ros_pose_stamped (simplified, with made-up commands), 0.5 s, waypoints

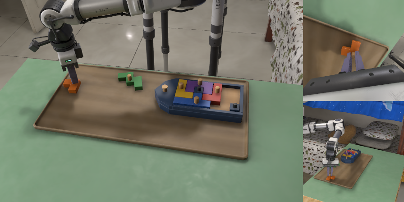R 689 -229 41, 1 -1 -100, -81 -58 0, 12. Camera 1328 254 654, -67 -24 -70, -28 96 -6
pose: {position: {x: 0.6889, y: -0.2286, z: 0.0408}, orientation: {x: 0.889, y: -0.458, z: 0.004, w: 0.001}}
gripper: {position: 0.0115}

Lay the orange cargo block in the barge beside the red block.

pose: {position: {x: 0.6748, y: -0.0877, z: 0.1077}, orientation: {x: 0.967, y: -0.256, z: 0.004, w: -0.002}}
gripper: {position: 0.0064}
